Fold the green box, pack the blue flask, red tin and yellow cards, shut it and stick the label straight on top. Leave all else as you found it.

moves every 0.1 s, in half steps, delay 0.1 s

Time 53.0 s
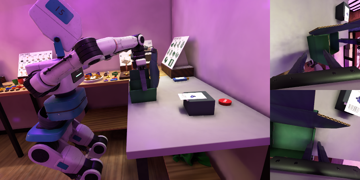C519 R508569443507600496506495400020e457507386 L501562508503582443505443418071e434525578

L502540470
L502536480
L502526491501500501460
L501514499501500501460
L500508503501500501460
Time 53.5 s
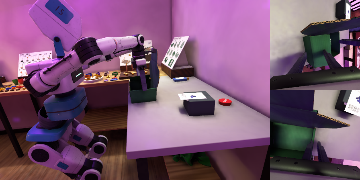C519 R508569443507600496506495400020e457507386 L502568500503582442505442419072e436528577

L502508504501500501470
hold
hold
L501512501517498499500
L500518500546496496500
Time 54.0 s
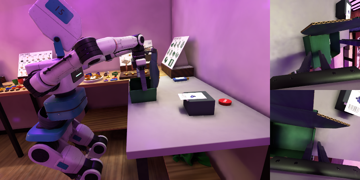C519 R508569443507600496506495400020e457507386 L502569500503581442505442419030e436528577

L500522497564494487500
L500526497565492478500e518436452
L497530500560492465503e510440458
L496528502558494455500e509446457
L495530506559500451500e512452447
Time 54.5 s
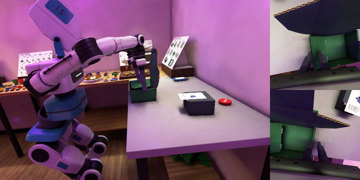C519 R508569443507600496506495400020e457507386 L501573499522597488505487401030e441514566

L495526512559506451500
L497518513546506463490
L499508510523504483491
L502504507507500495467
hold
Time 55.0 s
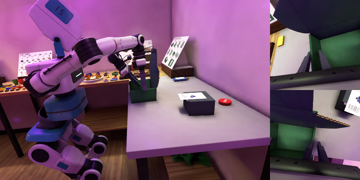C519 R508569442507600496506495400020e457507386 L500578500556579525505527404034e444505554

hold
L502504504503500503500
L502504504497500503500
L502506504490498502500
L500506503485498502500
